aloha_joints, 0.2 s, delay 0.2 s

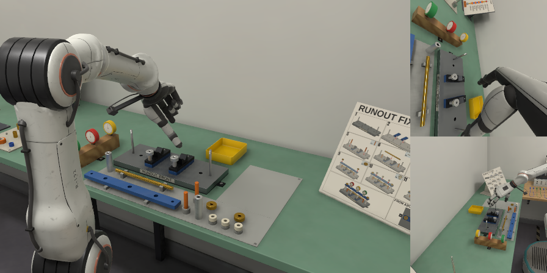R joints -19 -6 117 -18 26 -33, 614 152 154, 36 -33 -87, 71 70 3, 136, tips 21 -16 175, 33 145 178, 8 149 178, -14 57 94, -30 55 84. Torso joints 373. Base. Camera -307 -487 651, 79 45 -42, 49 -87 0
[-0.326, -0.102, 2.034, -0.319, 0.459, -0.578, 1.00, 0.021, -0.016, 0.175, 0.033, 0.145, 0.178, 0.008, 0.149, 0.178, -0.014, 0.057, 0.094, -0.030, 0.055, 0.084, 0.373, 0.000, 0.000, 0.000]

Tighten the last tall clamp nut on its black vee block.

[-0.248, -0.042, 1.926, 0.025, 0.649, -1.132, 0.80, 0.022, 0.005, 0.177, 0.033, 0.135, 0.178, 0.009, 0.132, 0.178, -0.014, 0.057, 0.094, -0.030, 0.055, 0.084, 0.373, 0.000, 0.000, 0.000]
